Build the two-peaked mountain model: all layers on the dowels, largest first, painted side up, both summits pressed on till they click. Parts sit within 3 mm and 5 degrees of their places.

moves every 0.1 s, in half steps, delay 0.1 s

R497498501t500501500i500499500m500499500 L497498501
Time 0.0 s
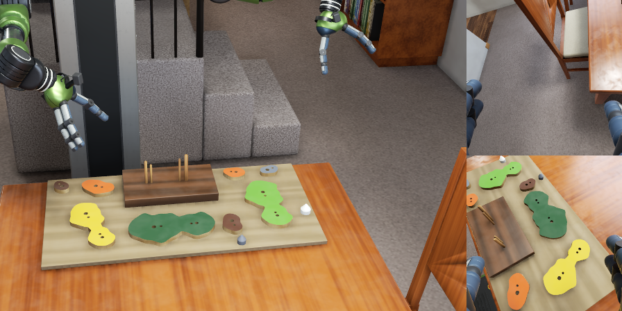C533 R420712604562576480473497404126t500425646i512574647m488574647e358661681 L590702700544574449410540481126t500575645i512426647m488426647e495658727

R497502501497496501500t500509500i500491500m500491500 L491498495
R500506500494492504500t500512500i500488500m500488500 L481500484501502498500
R502512496485480508500t500511500i500489500m500489500 L458502463503506499500
R504520493477470515500t500503500i500499500m500499500 L434504440504510497500
R504526488468456520500t500514502i500490502m500490502 L409506418505514498500
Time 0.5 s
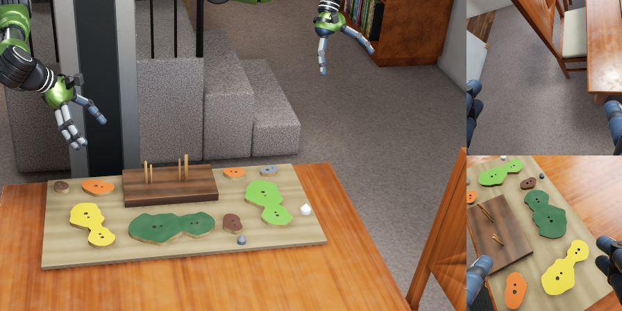C533 R420713603561576480477494403108t500436646i512562647m488562647e358661680 L588703697544574449410541482126t500575645i512426647m488426647e493658726

R502530487463448524500t500502500i500498500m500498500 L390506404507518499500
R498526486460442527500t500514501i500489501m500489501 L377504397507520499500
R495520484459438528500t500496498i500502498m500502498 L369502396509522500500
R488512483459436528500t500507500i500496500m500496500 L367502395509522500500
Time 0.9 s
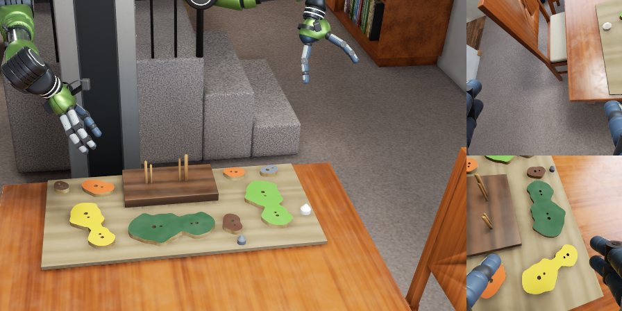C533 R421717601558579481503474403095t500444647i512556648m488556648e361659676 L573704683540576448409542491126t500575645i512426647m488426647e481662723

R485504481458436530500t500493499i500504499m500504499 L367502395509524500500
R480494483458436530500t500495499i500503499m500503499 L367502395510524503500
R478484482458438530500 L367500395509526505500
R474474485460436531500 L365500394509526505500
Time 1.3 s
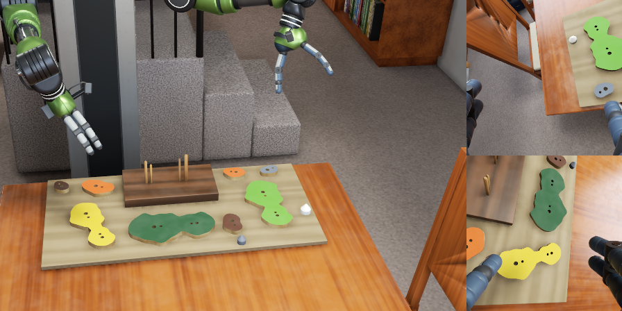C533 R419719598552583481540457419097t500443646i512557647m488557647e364658674 L552705666534579448409542504126t500575645i512426647m488426647e469664722

R475464487461436532500 L365500394508526506500
R475454492463436533500 L365500394510526507500
R479446498463436533500 L367500395510526507500
R480438503465436534500 L367500395509526509500
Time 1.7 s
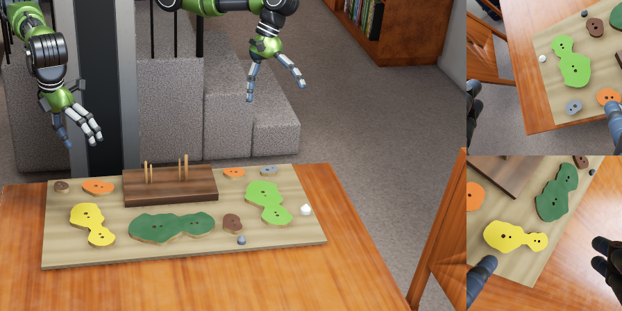C533 R415714596545587480571451449101t500440645i512558646m488558646e365659676 L532705648525582449410539519126t500575645i512426647m488426647e464664722

R487430509466436537500 L367498395509526509500
R490424515469436538500 L365498394511526510500
R495420520470436541500 L365498394512526508500
R497418523472438542500 L365498394512526508500
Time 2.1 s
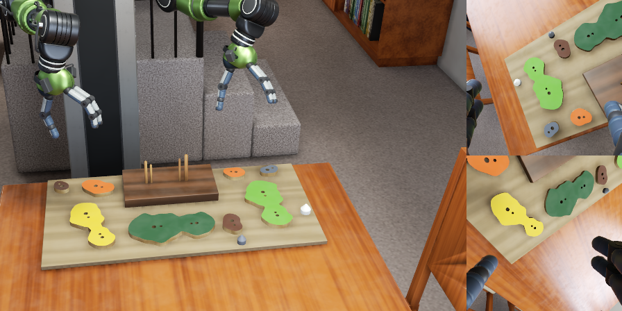C533 R413704596536590477591460486101t500440645i512559646m488559646e366660681 L512705632514586451412533533126t500575645i512426647m488426647e465664719

R499416524474440543500 L366498392511526505500
R501422525478448538500 L365498391512524504500
R500430522483456534500 L365498391513524502500
R498450517487468525500 L365496394513524502500
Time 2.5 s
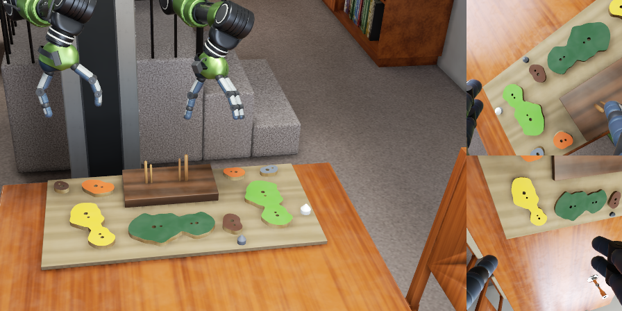C533 R412692599524593474596482522101t500440645i512559646m488559646e366661685 L491705614506590456416528547126t500575645i512426647m488426647e467663709

R496470512 L368496397512522499500
R496486507496492507500 L378494409510520498500
L394492426508516497500
L422492450506512496500
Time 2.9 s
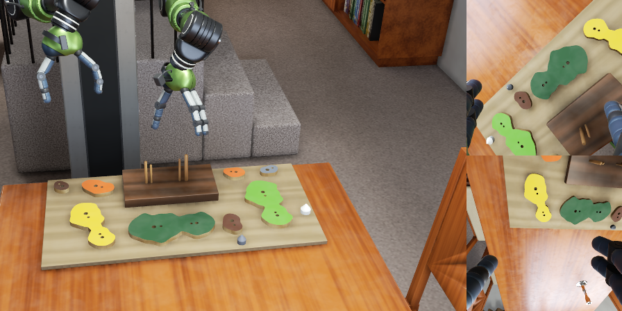C533 R412685601517594471593494536101t500440645i512559646m488559646e367661686 L471705598501592462422525558126t500575645i512426647m488426647e466659693

L455494473
L480496490500504500500
hold
R501500503
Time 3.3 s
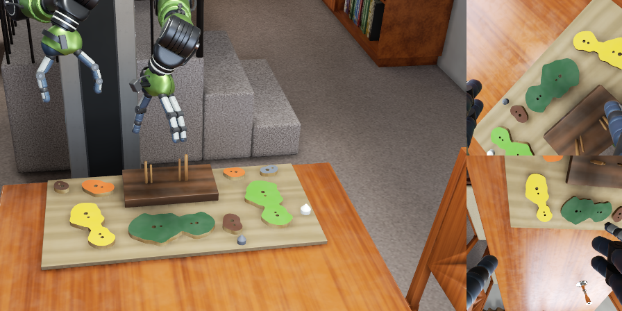C533 R412685601517594471593494536101t500440645i512559646m488559646e367661687 L462705591501594465426524563126t500575645i512426647m488426647e464656686

L499498502
hold
hold
hold
R498498504 L498496504
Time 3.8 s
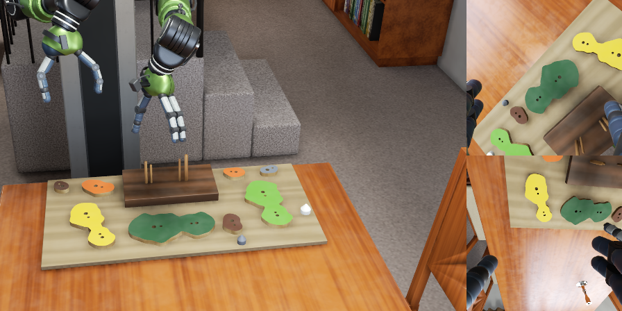C533 R412685601517594471593494536101t500440645i512559646m488559646e367661686 L462705591500593464426524563126t500575645i512426647m488426647e464656686

hold
hold
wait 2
R499502502 L499502502
R499510502e502510496 L499510502e500510496
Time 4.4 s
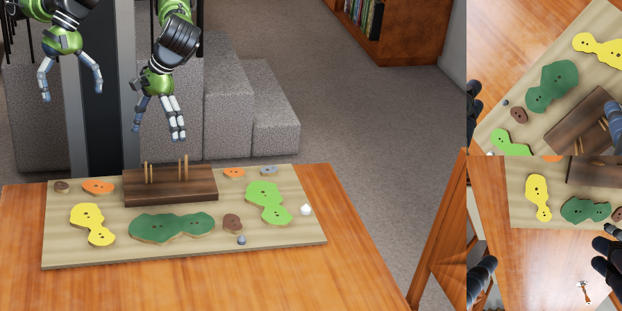C533 R412685601517594471593494536101t500440645i512559646m488559646e367661687 L461704591500593464426524563126t500575645i512426647m488426647e464656686

R499522502e502524496 L499522502e500522496
R498536504e502538496 L499536502e500538496
R499548502e501548498 L499550502e499548497
R499562502e500554500 L499562502e499554497
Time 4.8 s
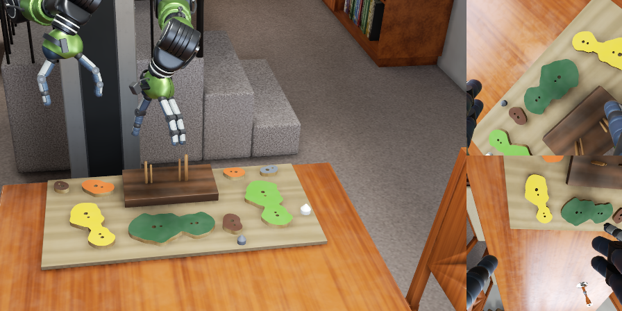C533 R412688602517594471593494536101t500440645i512559646m488559646e367664687 L461708591500593464426524563126t500575645i512426647m488426647e464659686

R499568502e499558502 L499568502e499556497
R499566502e500558500 L498564504e499556497
R499560502e500558500 L498560504e499556497
R499556502e501556498 L498556504e499556497
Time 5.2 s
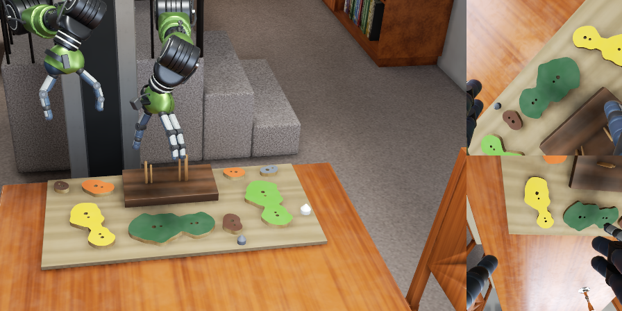C533 R412699601517594471593494536101t500440645i512559646m488559646e366673687 L461718591500593464426524563126t500575645i512426647m488426647e464667686

R499554502e501556498 L499554502e500556496
R499554502e501556498 L499554502e500556496
R499552502e502556496 L499554502e500556496
R499554502e501556498 L499554502e500556496
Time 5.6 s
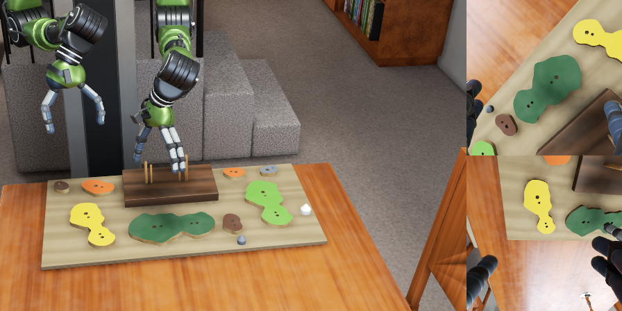C533 R412708601517594471593494536101t500440645i512559646m488559646e366682687 L461727591500593464426524563126t500575645i512426647m488426647e464676686

R499556502e501556498 L499556502e500556496
R499554502e501556498 L499554502e500556496
R498554504e501556498 L499554502e500556496
R498556504e501556498 L499554502e500556496
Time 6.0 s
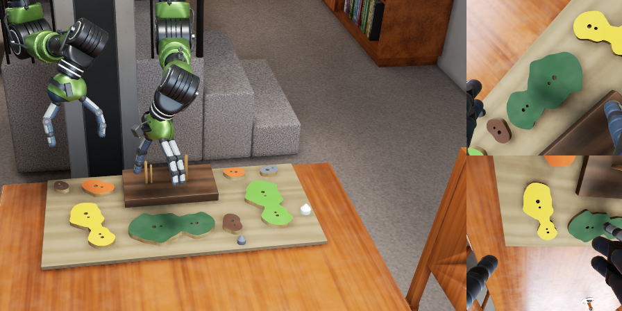C533 R412716601517594471593494536101t500440645i512559646m488559646e366690687 L461736591500593464426524563126t500575645i512426647m488426647e464685686

R499558502e501556498 L499556502e499556497
R499556502e501556498 L499556502e499556497
R499554502e502556496 L499554502e499556497
R499554502e502556496 L499554502e499556497
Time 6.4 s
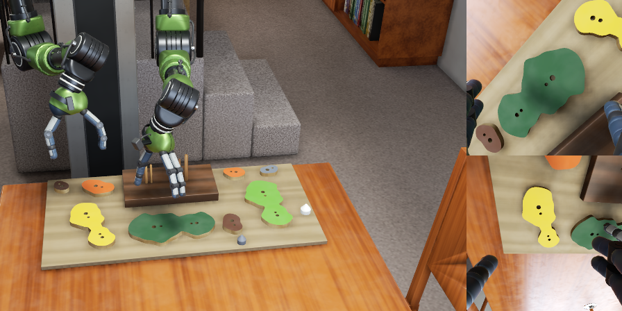C533 R412725602517594471593494536101t500440645i512559646m488559646e366699687 L461744591500593464426524563126t500575645i512426647m488426647e464694686

R499550502e502556496 L499550502e500556496
R499542502e503554495 L499542502e500554496
R499528502e503540495 L499528502e500540496
hold
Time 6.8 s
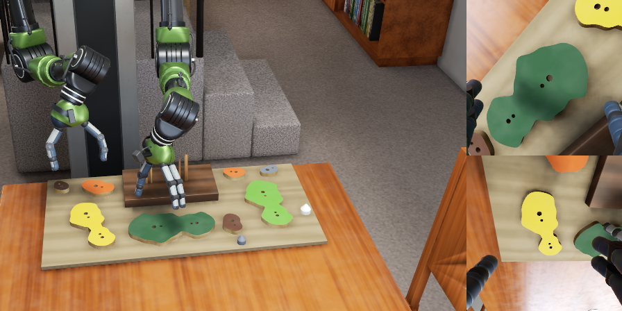C533 R412733602517594471593494536101t500440645i512559646m488559646e367708687 L461753591500593464426524563126t500575645i512426647m488426647e464703686

hold
hold
hold
L498506499507500499500
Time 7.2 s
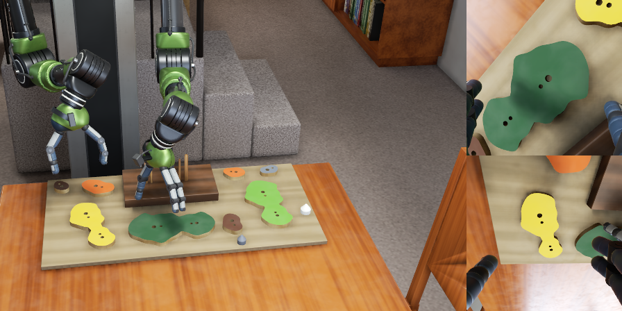C533 R412735602517594471593494536101t500440645i512559646m488559646e367711686 L461754591500593464426524563126t500575645i512426647m488426647e464706686

L498516495514500498500
L500528487528500498500
L500538482538500499500
L501544480545500500500
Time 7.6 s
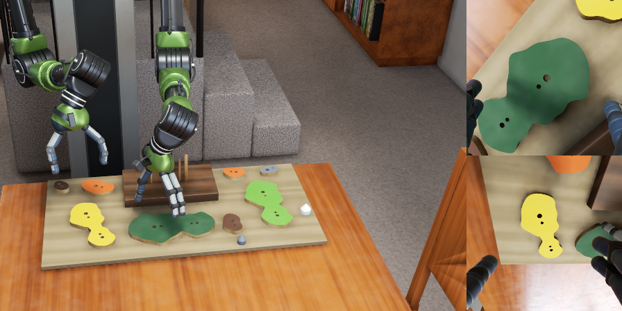C533 R412735602517594471593494536101t500440645i512559646m488559646e367711686 L461757590500596473426519565126t500575645i512426647m488426647e465704682

L500546482545500500500
L499542488537500498500
L499538493528500498500
L500532500
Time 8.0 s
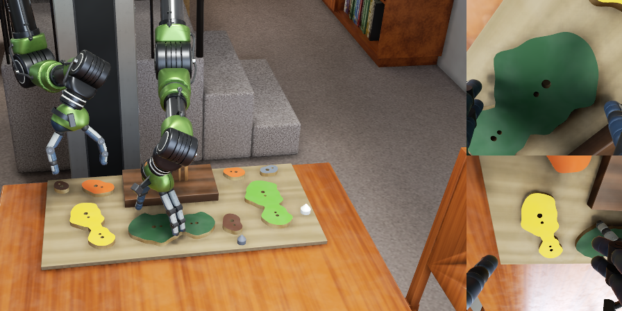C533 R412735601517594471593494536101t500440645i512559646m488559646e367711686 L462765587500600495426503567126t500575645i512426647m488426647e466692665

L499526502
L500518504
hold
hold
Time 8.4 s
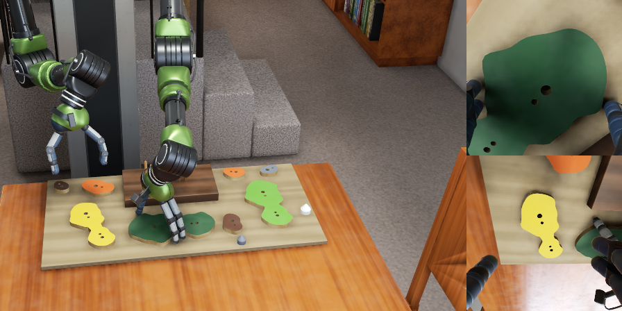C533 R412735602517594471593494536101t500440645i512559646m488559646e367711687 L462769587500600500426500567126t500575645i512426647m488426647e466686657

Lt500496500i500504500m500504500
Lt500488500i500512500m500512500
Lt500495502i500504501m500504501
Lt500490504i500506503m500507503
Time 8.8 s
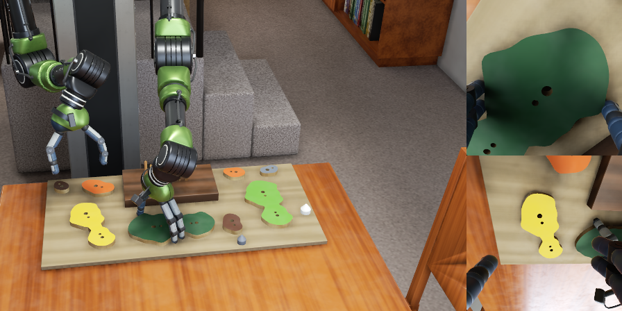C533 R412735602517594471593494536101t500440645i512559646m488559646e367711687 L462770587500600500426500567121t500570645i512433647m488431646e467685657

Lt500482506i500510504m500513505
Li500512503
Lt500483503i500512502m500515503
hold
hold
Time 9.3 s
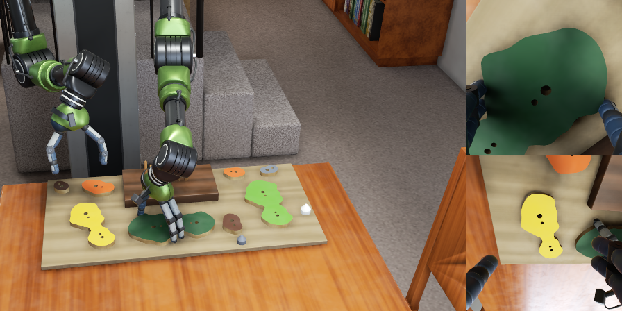C533 R412735602517594471593494536101t500440645i512559646m488559646e367711687 L462769588500600500426500568120t500568647i512433648m488431648e467685657

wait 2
L499494502
L499488502
L499478502
L499468502496500500500
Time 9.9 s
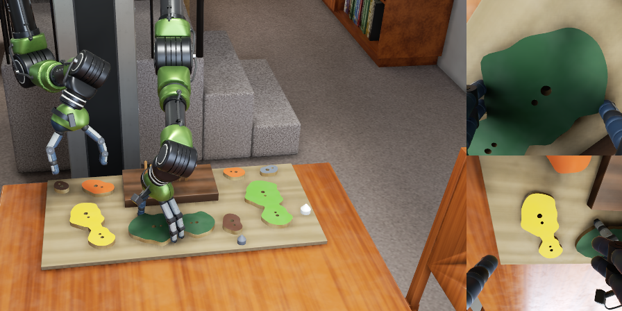C533 R412735601517594471593494536101t500440645i512559646m488559646e367711687 L462769588500600500426500567119t500568647i512433648m488431647e466686657

L500460504487502500500
L498456508476504499500
L500452513461512498500
L502448519446522495500
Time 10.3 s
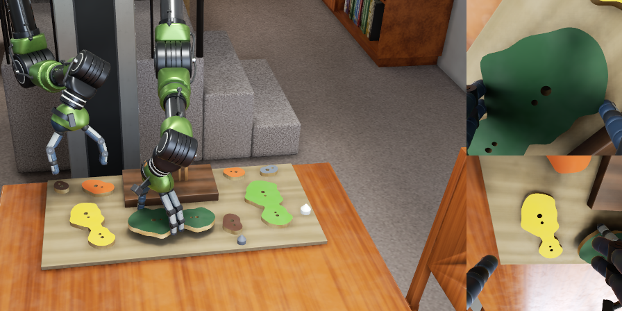C533 R412735601517594471593494536101t500440645i512559646m488559646e367711687 L462763587501600492427506568119t500568647i512433648m488431647e466691663

L504442527438536489500
L507438535436548481500
L508438542438562471500
L510440547446574461500
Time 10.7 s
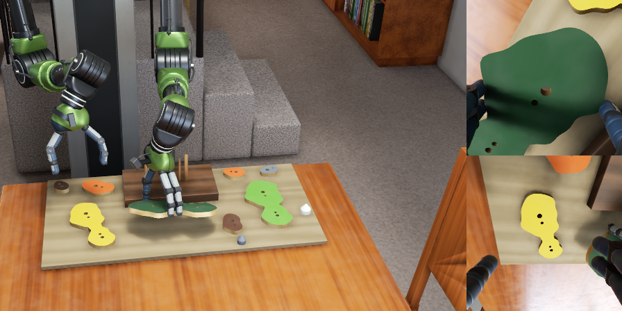C533 R412735602517594471593494536101t500440645i512559646m488559646e367711687 L463755590502592461442533575119t500568647i512433648m488431647e464704682

L511442553456582449500
L512444556466588438500
L514444556477590430500
L514444556488592427500
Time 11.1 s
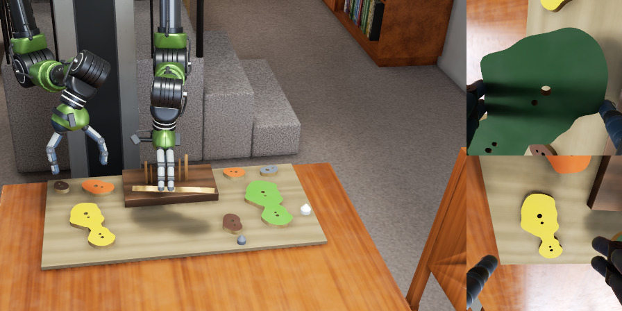C533 R412735602517594471593494536101t500440645i512559646m488559646e367711686 L464746598502579439491561579119t500568647i512433648m488431647e461711700

L516444557500592424500
L516444557509592424500
L514444556518592424500
L515446555524592427500
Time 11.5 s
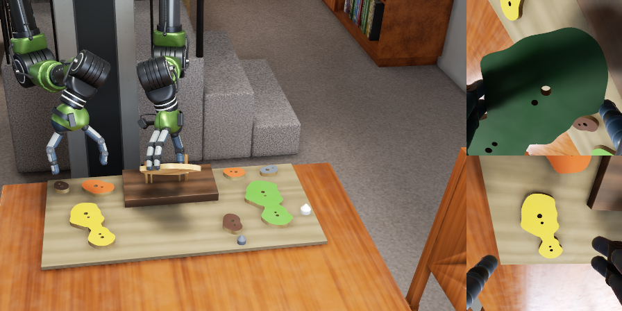C533 R412735602517594471593494536101t500440645i512559646m488559646e367711686 L467737606502578437552553567119t500568647i512433648m488431647e460713710

L516452553526594430500
L516464553531594435500
L516482553536594442500
L515498550540594448500
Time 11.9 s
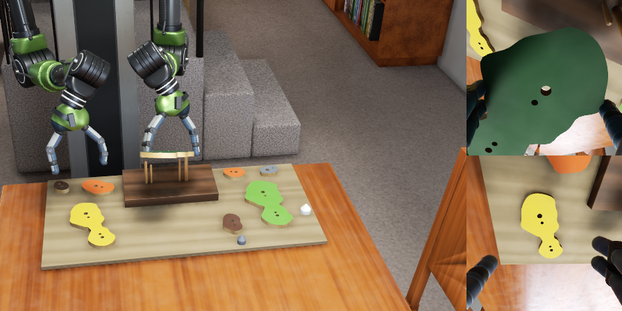C533 R412735601517594471593494536101t500440645i512559646m488559646e367711686 L469731613502584446589522539119t500568647i512433648m488431647e459714716

L514512547544594457500
L515520546547594465500
L516524544549596473500
L514526543548596480500
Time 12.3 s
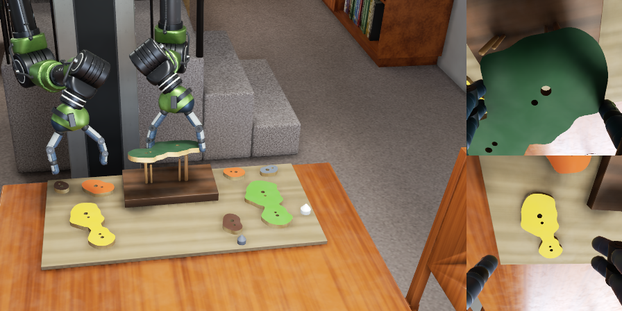C533 R412735602517594471593494536101t500440645i512559646m488559646e367711686 L471733622502595470599493484119t500568647i512433648m488431647e460714721

L514528539545588487500
L511530535538576492500
L508528524527556496500
L504524518517536497500
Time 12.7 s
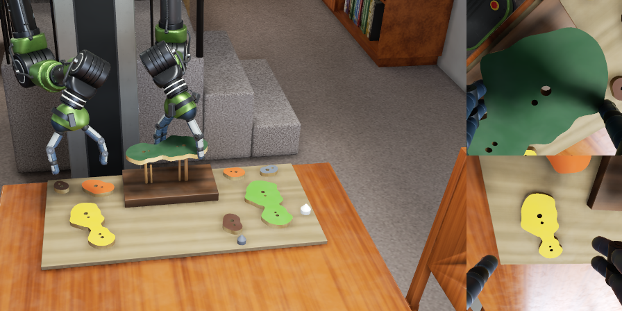C533 R412735602517594471593494536101t500440645i512559646m488559646e367711686 L473738628500600494580496440119t500568647i512433648m488431647e460714723

L502516510509520500500
hold
hold
hold
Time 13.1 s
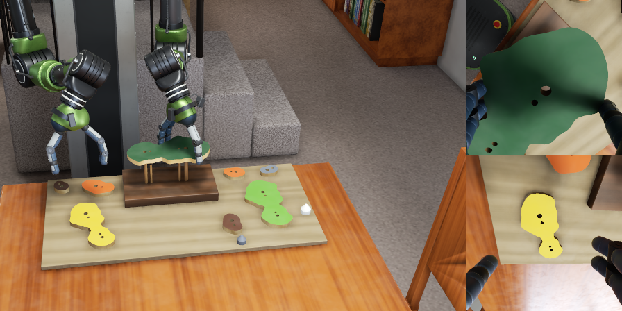C533 R412735602517594471593494536101t500440645i512559646m488559646e367711686 L474740630500600499572500431119t500568647i512433648m488431647e460714724

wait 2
L499502502499502502500
L501504503496502503500
L501508503
L501510503
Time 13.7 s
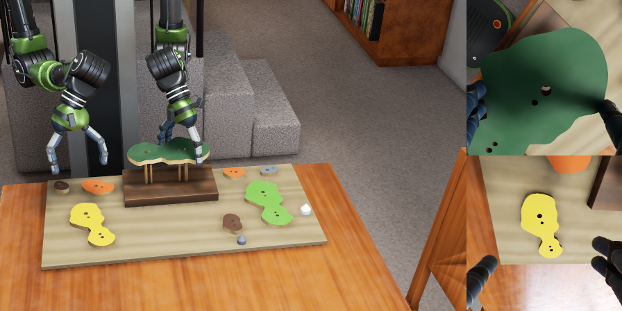C533 R412735602517594471593494536101t500440645i512559646m488559646e367711686 L474741630499600499572500430119t500568647i512433648m488431647e460714724

L500512500
L500514500499500502500
L499514502
L499512502
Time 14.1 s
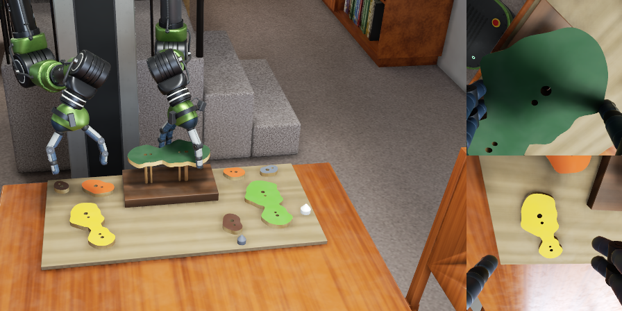C533 R412735602517594471593494536101t500440645i512559646m488559646e367711686 L474743630498600498572500430119t500568647i512433648m488431647e460714726

L499512502
L497512501
L499514502
L499514502
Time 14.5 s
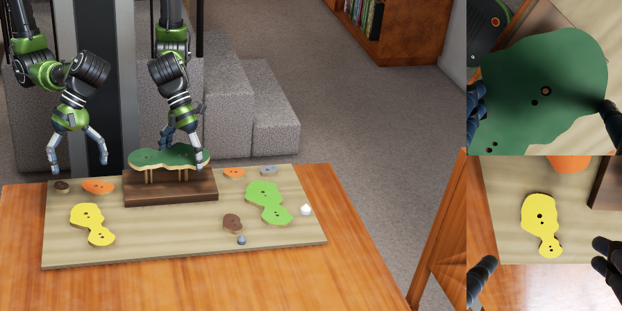C533 R412735602517594471593494536101t500440645i512559646m488559646e367711686 L474746630498600498572500430119t500568647i512433648m488431647e460714726

L499514502
L499512502
L499512502
L498512504
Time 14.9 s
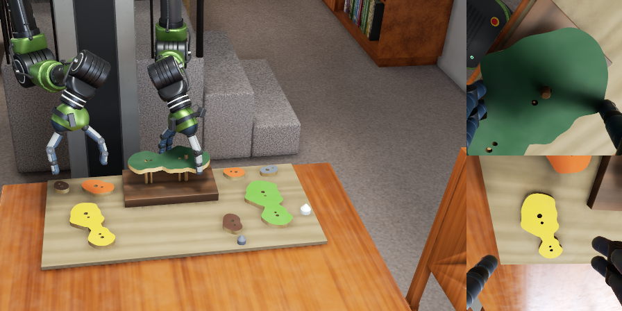C533 R412735602517594471593494536101t500440645i512559646m488559646e367711686 L474748630498600498572500430119t500568647i512433648m488431647e460714727

L499514502
L499514502
L499512502
L499512502
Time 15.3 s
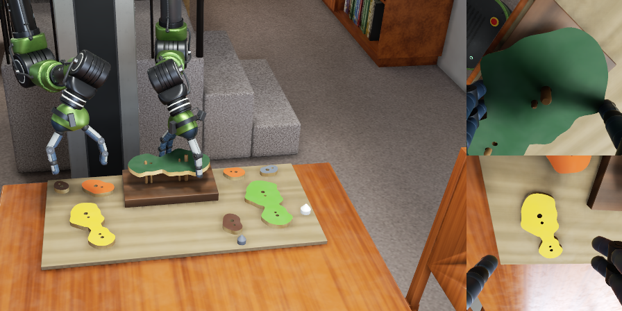C533 R412735602517594471593494536101t500440645i512559646m488559646e367711686 L474751630498600498572500430119t500568647i512433648m488431647e460714728

L499512502
L497512501
L497512501t500485504i500512503m500516504
L499512502
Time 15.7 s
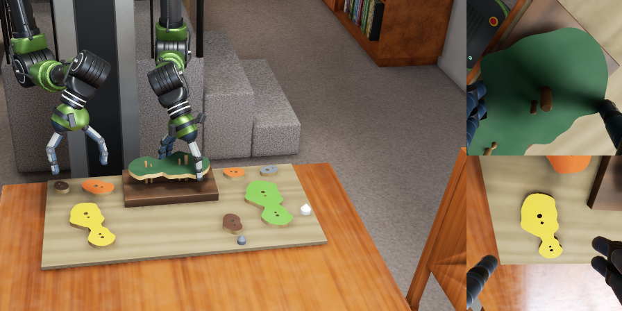C533 R412735602517594471593494536101t500440645i512559646m488559646e367711686 L474753630498600498572500430119t500568647i512433648m488431647e460714728

L499514502
L499514502
L499514502
L499512502
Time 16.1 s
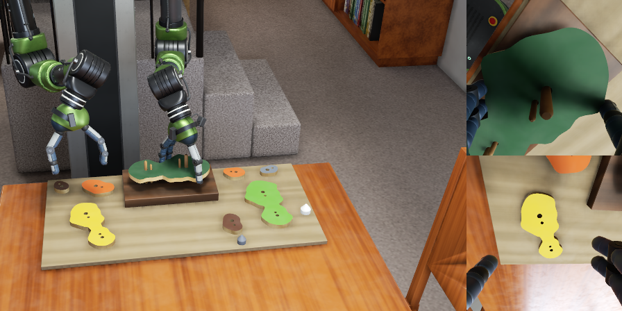C533 R412735602517594471593494536101t500440645i512559646m488559646e367711686 L474755630498600498572500430119t500569647i512434648m488432648e460714729

L499512502
L499512502
L499514502
L499514502
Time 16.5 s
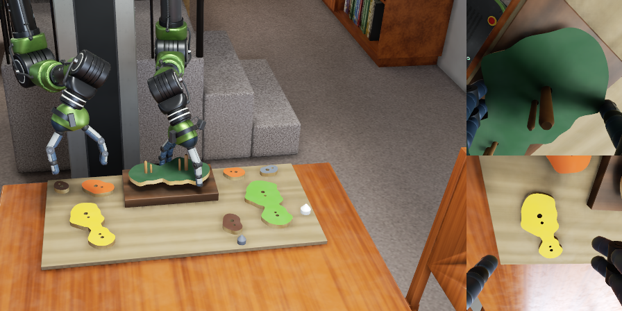C533 R412735602517594471593494536101t500440645i512559646m488559646e367711686 L474757630498600498572500430119t500569647i512434648m488432648e460714729

L499514502
L499512502
L499512502
L499512502
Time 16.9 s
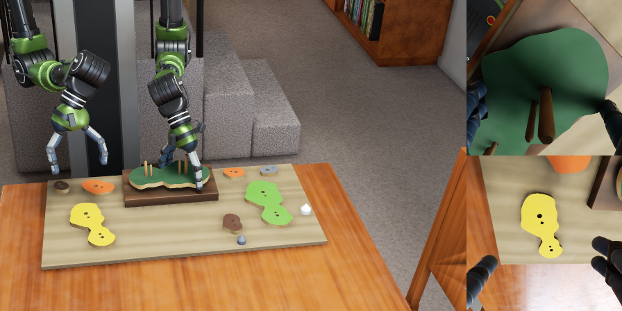C533 R412735602517594471593494536101t500440645i512559646m488559646e367711686 L474760630498600498572500430119t500569647i512434648m488432648e460714729

L499514502
L499512502
L499508502
hold
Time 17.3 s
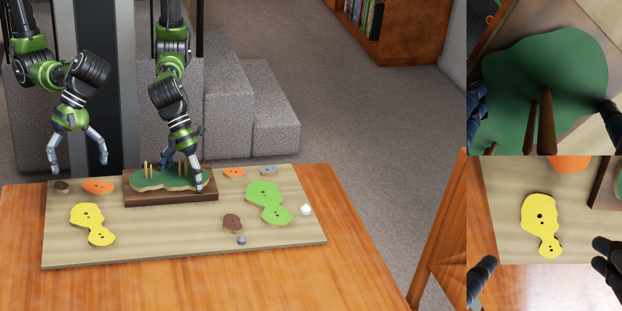C533 R412735602517594471593494536101t500440645i512559646m488559646e367711686 L474762630498600498572500430119t500569647i512434648m488432648e460714730

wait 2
L499500502t500488503i500508502m500511503
Lt500496501i500503501m500504501
Lt500501500i500499500m500499500
L499498502t500502500i500498500m500498500
L499494502t500502500i500498500
L499490502
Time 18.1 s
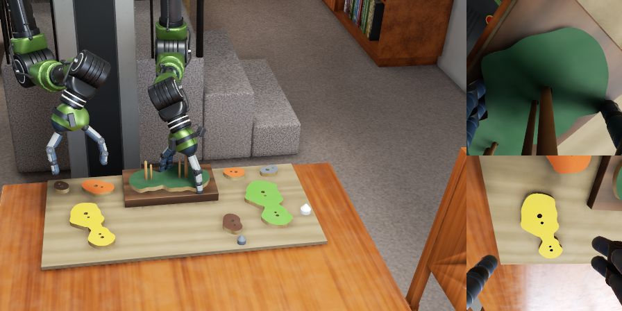C533 R412735602517594471593494536101t500440645i512559646m488559646e367711686 L474763630498600498572500430123t500571646i512432648m488430647e460714730

L499480502
L499470502t500502499i500497499m500498499
L504456502496494498500t500498501i500501500m500501500
L513442502495488497500t500501499i500498499m500498499
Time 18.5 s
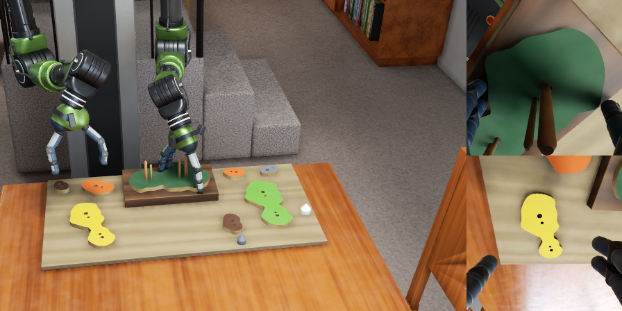C533 R412735602517594471593494536101t500440645i512559646m488559646e367711686 L474760630498600498572500430126t500572646i512430648m488429648e460714730

L529422501488474496500t500496501i500502500m500502500
L544406502480460495500t500501499i500498499m500499499
L560398501473442495500
L573402501468430497500
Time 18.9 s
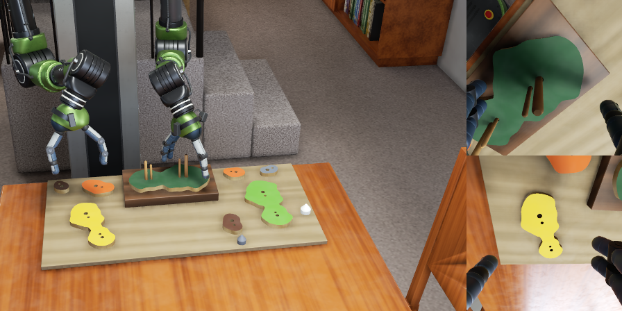C533 R412735602517594471593494536101t500440645i512559646m488559646e367711686 L477750630500600492579495439124t500570646i512430647m488430647e460714729

L587424501466418501500
L597450500467412503500
L606484498474404507500
L612514496478398512500
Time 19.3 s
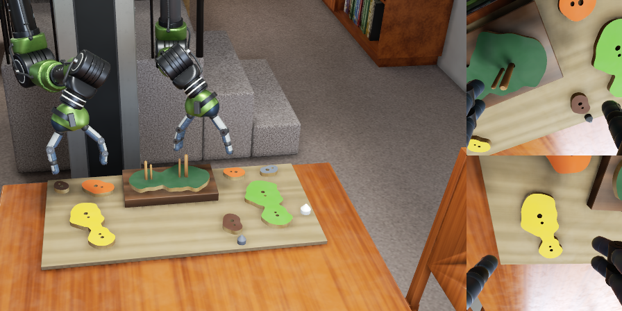C533 R412735602517594471593494536101t500440645i512559646m488559646e367711686 L490737630506597476596488477126t500572646i512429647m488428646e460714728

L616542496483394516500
L619560495487394518500
L618572497486396520500
L614574497486398520500
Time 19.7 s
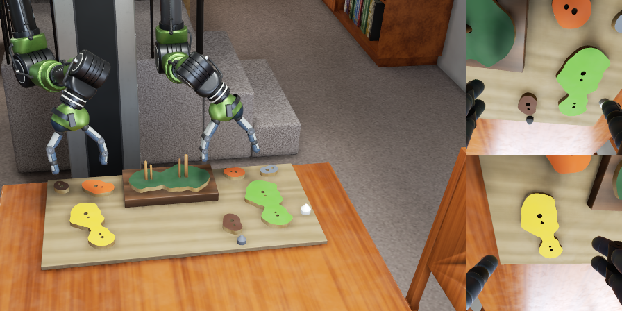C533 R412735601517594471593494536101t500440645i512559646m488559646e367711686 L508742629514595471595496532126t500573646i512428647m488428646e462714719

L599568499487412516500
L580554500489428512500
L553534502494452508500
hold
